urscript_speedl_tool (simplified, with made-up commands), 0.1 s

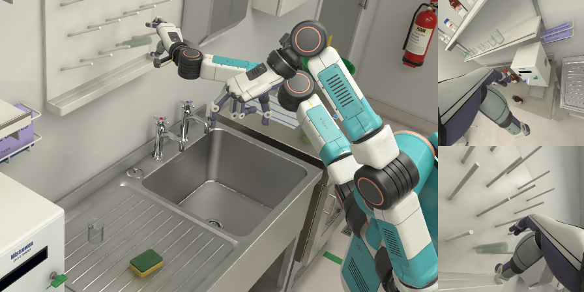R -97 858 1852, -48 56 68, -20 -82 53, 78, tips 15 1 122, 24 94 122, 6 94 123, -9 32 78, -18 32 71. L 132 666 1104, 0 100 0, 98 0 21, 93, tips 15 10 122, 23 -103 119, 6 -105 123, -9 -32 78, -19 -32 71. Camera 1511, 8 55 83, 99 -13 0

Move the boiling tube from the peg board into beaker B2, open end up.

right: speedl(in_tool([0.004, 0.001, 0.094, 0.03, 0.07, -0.05]), a=5)
right: rq_move(93)
right: set_thumb([0.000, 0.036, 0.000])
right: set_index([0.000, -0.038, -0.003])
right: set_middle([0.000, -0.037, 0.000])
right: set_ring([0.000, 0.000, 0.000])
right: set_little([0.000, 0.000, 0.000])
left: speedl(in_tool([0.007, -0.003, 0.000, 0.00, 0.00, 0.01]), a=5)
left: rq_move(0)
left: set_thumb([0.000, 0.000, 0.000])
left: set_index([0.000, 0.000, 0.000])
left: set_middle([0.000, 0.000, 0.000])
left: set_ring([0.000, 0.000, 0.000])
left: set_little([0.000, 0.000, 0.000])
